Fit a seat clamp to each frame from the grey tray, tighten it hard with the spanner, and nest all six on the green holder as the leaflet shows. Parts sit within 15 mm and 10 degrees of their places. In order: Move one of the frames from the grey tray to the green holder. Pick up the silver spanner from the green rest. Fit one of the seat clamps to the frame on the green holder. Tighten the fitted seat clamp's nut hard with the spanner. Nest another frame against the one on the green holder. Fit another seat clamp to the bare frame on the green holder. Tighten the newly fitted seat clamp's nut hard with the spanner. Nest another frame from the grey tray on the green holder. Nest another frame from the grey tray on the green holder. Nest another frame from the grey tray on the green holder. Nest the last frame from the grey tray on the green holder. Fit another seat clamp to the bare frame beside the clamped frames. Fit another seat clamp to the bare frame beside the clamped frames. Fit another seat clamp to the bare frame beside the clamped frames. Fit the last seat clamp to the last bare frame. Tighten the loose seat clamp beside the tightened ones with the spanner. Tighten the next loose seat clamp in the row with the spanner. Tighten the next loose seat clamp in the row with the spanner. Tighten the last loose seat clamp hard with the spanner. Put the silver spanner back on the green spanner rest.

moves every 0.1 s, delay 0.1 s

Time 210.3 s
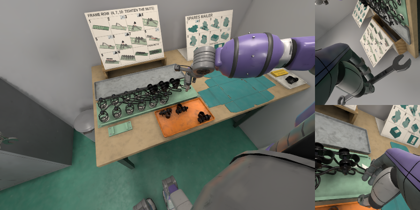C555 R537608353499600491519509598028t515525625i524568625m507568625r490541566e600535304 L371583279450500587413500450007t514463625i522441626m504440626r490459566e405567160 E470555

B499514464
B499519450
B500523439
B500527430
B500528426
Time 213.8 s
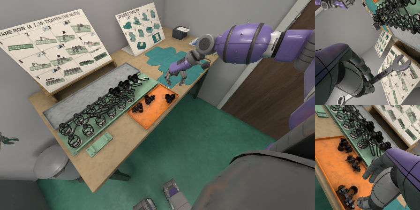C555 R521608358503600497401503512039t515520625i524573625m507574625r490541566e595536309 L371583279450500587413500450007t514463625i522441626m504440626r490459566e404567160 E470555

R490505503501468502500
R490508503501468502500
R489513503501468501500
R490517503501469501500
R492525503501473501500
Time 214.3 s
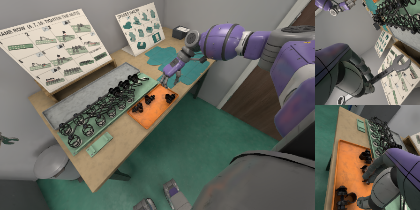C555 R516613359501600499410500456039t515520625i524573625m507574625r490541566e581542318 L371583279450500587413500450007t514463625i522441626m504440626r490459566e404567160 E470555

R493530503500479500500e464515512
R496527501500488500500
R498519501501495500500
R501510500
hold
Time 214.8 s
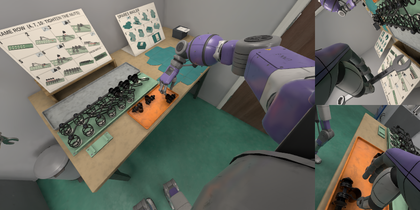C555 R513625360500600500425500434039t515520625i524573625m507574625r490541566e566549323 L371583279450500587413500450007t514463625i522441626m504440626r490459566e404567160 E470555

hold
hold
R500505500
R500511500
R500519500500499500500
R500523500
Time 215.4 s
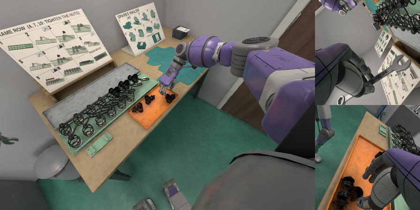C555 R513626360500600500425500434039t515520625i524573625m507574625r490541566e565550323 L371583279450500587413500450007t514463625i522441626m504440626r490459566e404567160 E470555

R500521500
R500515500
R500507500
hold
hold
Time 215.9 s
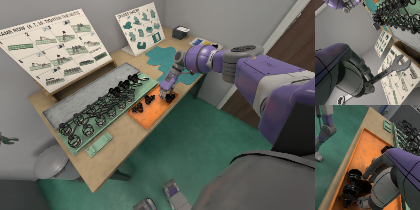C555 R513636360500600500425500434039t515520625i524573625m507574625r490541566e561555323 L371583279450500587413500450007t514463625i522441626m504440626r490459566e404567160 E470555

hold
Rt500507500i500496500m500495500
hold
Ri500496500
Rt500505500i500496500m500495500
Rt500505500i500496500m500495500
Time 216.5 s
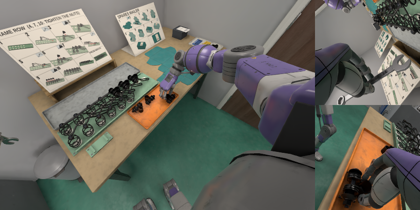C555 R513636360500600500425500434028t515526625i524569625m507569625r490541566e561555323 L371583279450500587413500450007t514463625i522441626m504440626r490459566e404567160 E470555

Rt500500499i500495500
Rt500499499i500501500
Rt501511497i499496499m499496499r500500499
Rt502522494i498492498m499493497r500500497
Rt503528491i498487497m499490496
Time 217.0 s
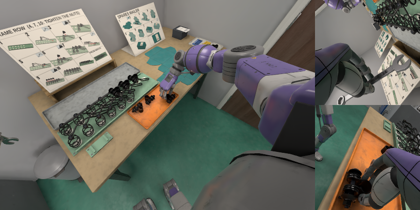C555 R513636360500600500425500434023t515528624i524567625m506565625r490541566e561555323 L371583279450500587413500450007t514463625i522441626m504440626r490459566e404567160 E470555

R500497500t503525491i498486496m500490495r500500497
R500491500m500489495r500500497
R499481500500501499500
R497468499500502499500t503524492r500500497e514479502
R490459498500505500500e517475501
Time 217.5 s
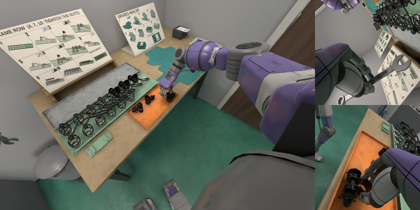C555 R513630360501600500425501434021t515530624i524568626m506565625r490541561e563553323 L371583279450500587413500450007t514463625i522441626m504440626r490459566e404567160 E470555

R483454497500510500500r500501497e517476500
R473456495500515500500e514479499
R464462492499520500500e509482499
R456471490499525501500i498485495r500501498e504486501
R451479490500528501500
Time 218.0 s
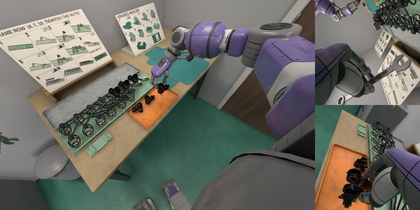C555 R500609358501600500411501455021t515530624i524568626m506564625r490542558e570542323 L371583280450500587413500450007t514463625i522441626m504440626r490459566e404567160 E470555

R448485489500529500500
R447490489500530500500
R447495489500530500500e476485509
R450498490500528501500e471484509
R449500489501528501500e464488509
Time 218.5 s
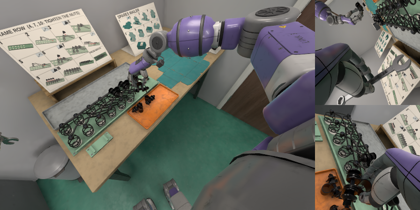C555 R473603352502600500400502506021t514530624i524567625m506564624r490542556e564535326 L371583279450500587413500450007t514463625i522441626m504440626r490459566e404567160 E470555

R450501489501528500500e461500507
R448503489500529500500
R447503490501531501500
R447505490501530501500
R452508491501527501500
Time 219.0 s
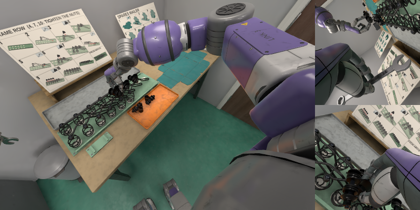C555 R447604346501600499416501555021t514530624i524567625m506564624r490542556e543535329 L371583279450500587413500450007t514463625i522441626m504440626r490459566e404567160 E470555

R461511492501523500500
R476513495501515500500e466510492
R488511498501507500500e482506495
R497507500e493503498
R500503500
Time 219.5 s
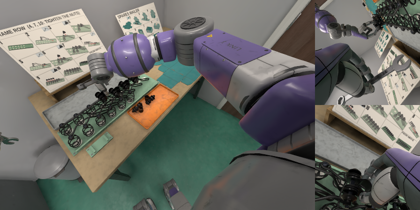C555 R433609344500600500435501576021t514530624i524567625m506564624r490542556e522540326 L371583279450500587413500450007t514463625i522441626m504440626r490459566e404567160 E470555

hold
hold
R501504500498502502500
R502509501496504504500
R502513501495504504500
R502514501496503504500
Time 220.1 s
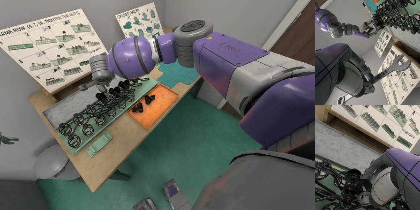C555 R433612344498600497437501578021t514530624i524567625m506564624r490542556e523542326 L371583279450500587413500450007t514463625i522441626m504440626r490459566e404567160 E470555

R501511500
R500508500m500490496r500501499
hold
hold
hold
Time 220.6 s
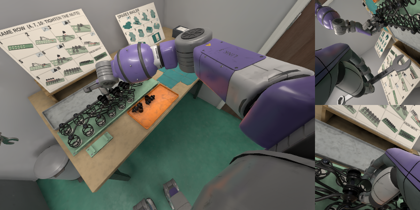C555 R433617344494600494439501579021t514530624i524567625m506564624r490543556e524546326 L371583279450500587413500450007t514463625i522441626m504440626r490459566e404567160 E470555

R500502500t501513496i499493498m500495498
Rt499500500i499500500m500499500
Rt500499500i500501500m500501500
Rt500499500i500501500m500502500
R501501499t501499500i500502500m500503500
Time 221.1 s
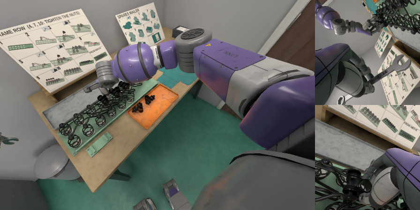C555 R433617344494600494439501579023t514528624i524568625m506565625r490543555e524546326 L371583279450500587413500450007t514463625i522441626m504440626r490459566e404567160 E470555

Rt501498500i500503500m500503500
Rt501494500i500505500m500505500r500498504
Ri500503500m500503501r500499505
Rt500497500i499500500r500499506
Rt500499500r500499506
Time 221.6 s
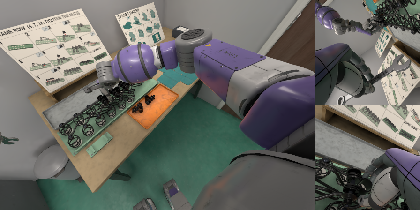C555 R433617343494600494439501579034t515523625i524573626m506571625r490542558e524546326 L371583279450500587413500450007t514463625i522441626m504440626r490459566e404567160 E470555

R500497500r500499505
R500492500i500499500r500499504
R498485499500499499500m500501500r500499502
R496478497500496498500
R492478494500491496500e492482501
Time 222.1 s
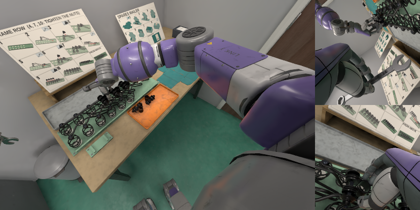C555 R433614343495600494439502579034t515522625i523571625m506571626r490541566e524545326 L371583279450500587413500450007t514463625i522441626m504440626r490459566e404567160 E470555

R488488490500487493500
R487496489500486493500
R490499491500489494500
R495499495500494497500
hold
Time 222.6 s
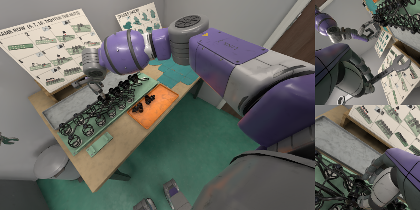C555 R429608339505600494426508567034t515522625i524571625m506572626r490540566e518539325 L371583279450500587413500450007t514463625i522441626m504440626r490459566e404567160 E470555

R499500499500499500500
hold
hold
R500504500t500504499i500498499m500498499
R501508500t501514497i499493499m500493498r500500498
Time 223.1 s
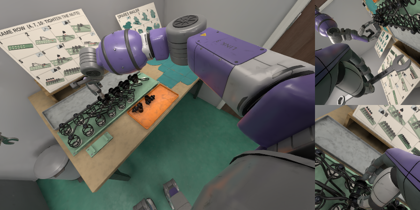C555 R428608339507600494423509564034t515522624i524571625m506572626r490540566e517539325 L371583279450500587413500450007t514463625i522441626m504440626r490459566e404567160 E470555

R501511500t500504500i500498500m500498500r499500500
R500512501501500500500t501513497i499494499m500493498r500500499
R500513500t500494502i501501501m500501501r500500501
R500512500
R501514500t500491502i501504501m500503501r500500501
